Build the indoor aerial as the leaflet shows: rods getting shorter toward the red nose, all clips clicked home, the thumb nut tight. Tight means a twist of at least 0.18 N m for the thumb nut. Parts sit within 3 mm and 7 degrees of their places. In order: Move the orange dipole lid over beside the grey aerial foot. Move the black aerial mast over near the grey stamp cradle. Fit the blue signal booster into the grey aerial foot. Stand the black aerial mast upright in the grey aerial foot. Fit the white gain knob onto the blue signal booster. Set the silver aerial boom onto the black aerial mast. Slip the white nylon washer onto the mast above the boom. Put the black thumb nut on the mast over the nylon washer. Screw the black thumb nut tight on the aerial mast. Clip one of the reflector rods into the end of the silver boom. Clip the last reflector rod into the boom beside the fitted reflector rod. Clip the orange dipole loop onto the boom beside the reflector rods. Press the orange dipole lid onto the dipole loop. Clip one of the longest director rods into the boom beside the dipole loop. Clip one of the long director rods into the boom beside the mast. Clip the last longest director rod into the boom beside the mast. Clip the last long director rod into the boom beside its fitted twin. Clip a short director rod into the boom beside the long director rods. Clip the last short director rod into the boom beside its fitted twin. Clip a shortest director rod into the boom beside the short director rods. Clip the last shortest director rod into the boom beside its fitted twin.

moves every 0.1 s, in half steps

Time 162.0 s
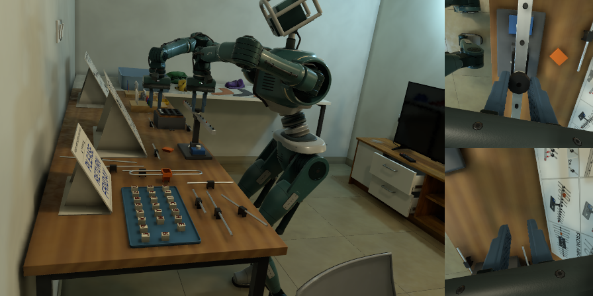C518 R439596664500600500403500474023e476528727 L486588630500600500401500487026e522523565

L500500500500568500500e498510499
L500500500501600502500
L500500500501612502500
L500500500501614502500e499512496
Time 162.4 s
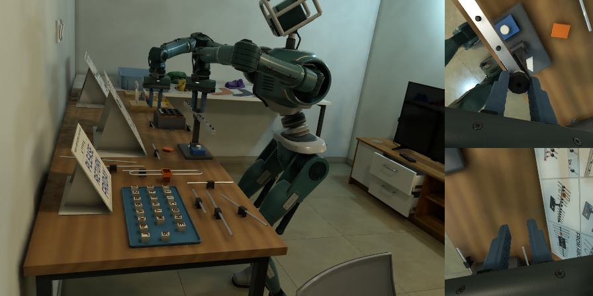C518 R439596664500600500403500474023e476528727 L486588630501600500411501546026e522526565

L498500501501614504500
L498500501501614504500
L498500501501612504500
L498500501501612504500e499514496
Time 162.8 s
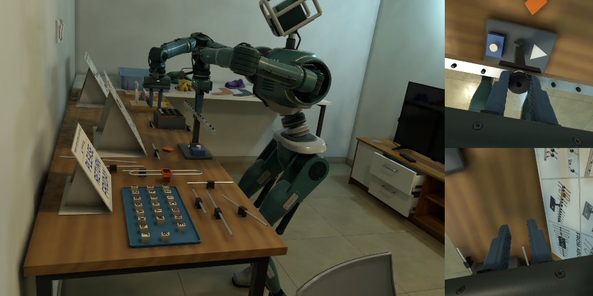C518 R439596664500600500403500474023e476528727 L486588630501600499482501598026e521529564

L498500501501614504500
L500500500501614504500
L500500500503612503500e501512496
L500500500502612501500
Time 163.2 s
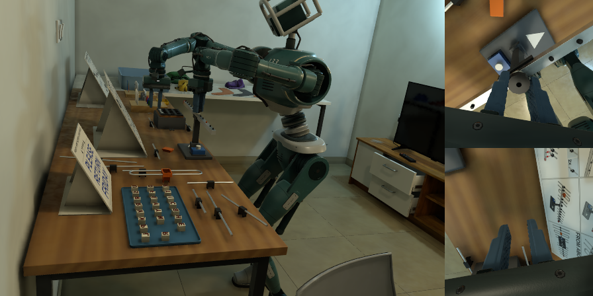C518 R439596664500600500403500474023e476528727 L486588630500600499559500580026e521532564

L500500500501614502500
L498500501501614502500e499510498
L498500501501614502500
L500500500501614502500
